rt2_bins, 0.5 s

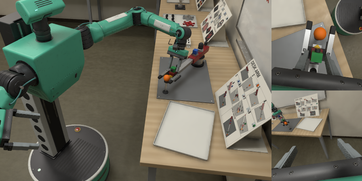R 404 -415 349, 62 65 -44, 67 -73 -12, 110. L 581 427 154, -5 -29 -96, -98 18 0, 44. Base. Camera 930 -722 938, -36 69 -63, 88 47 1

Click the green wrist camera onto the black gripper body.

0 128 128 128 128 128 128 0 128 128 145 127 129 129 60 128 128 128
